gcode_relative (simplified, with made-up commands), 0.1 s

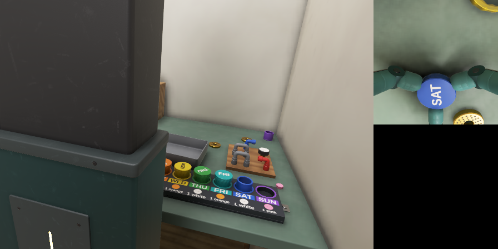R 367 261 5, 0 0 -100, -87 -49 0, 37, tips 0 -26 136, 23 14 136, -24 14 136. Base. Camera -356 -202 317, 93 19 -31, 23 -97 9

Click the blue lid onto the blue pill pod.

G91 G1 X0.8 Y-1.1 Z18.4 A0.0 B0.0 C0.0 S21.8
M100 (middle) 0.2 -0.1 1.0
